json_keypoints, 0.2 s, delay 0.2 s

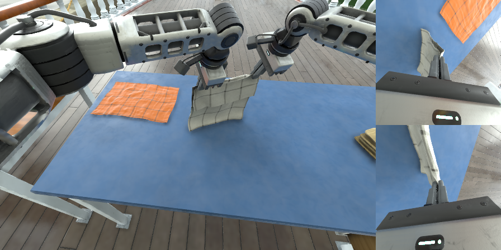R 588 -257 1028, 39 11 -91, 88 24 41, 3. L 536 -66 1027, 38 11 -92, 89 24 40, 2. Base. Head -3 50. Camera 117 -4 1335, 64 -3 -77, -5 -100 0
{"right": {"points": [540.7, -270.5, 1137.4, 577.5, -260.0, 1023.1, 597.5, -254.6, 1032.3]}, "left": {"points": [489.5, -79.8, 1137.3, 545.5, -63.8, 1031.7, 525.7, -69.1, 1022.8]}, "base": [0.0, 0.0, 0.000], "head": [-0.052, 0.873]}

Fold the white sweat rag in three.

{"right": {"points": [557.8, -265.2, 1116.8, 599.5, -253.4, 1004.1, 621.6, -247.5, 1015.9]}, "left": {"points": [506.1, -74.7, 1115.9, 567.2, -57.7, 1013.6, 550.0, -62.3, 1004.5]}}
